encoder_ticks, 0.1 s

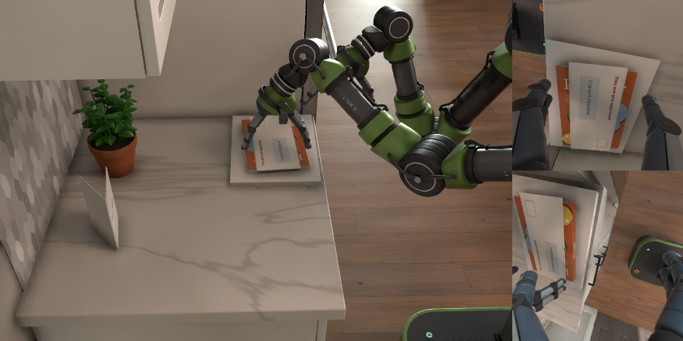R joints 22 18 143 33 -109 168, 483 -294 112, 25 9 -96, -92 -28 -26, 126, tips 0 -92 134, 12 92 135, -12 92 135. L joints -40 55 67 -28 -92 -145, 638 -184 83, -1 3 -100, 100 7 -1, 126, tips 0 75 146, 12 -74 147, -12 -74 147. Torso joints 515. Camera 698 910 913, -1 -77 -64, -100 2 -1
2293,2248,3673,2426,810,3955,126,0,-92,134,12,92,135,-12,92,135,1588,2668,2812,1732,1006,402,126,0,75,146,12,-74,147,-12,-74,147,515

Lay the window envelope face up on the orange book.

2293,2248,3673,2426,810,3955,126,0,-93,134,12,92,135,-12,92,135,1640,2620,2950,1763,946,330,126,0,76,146,12,-74,147,-12,-74,147,515
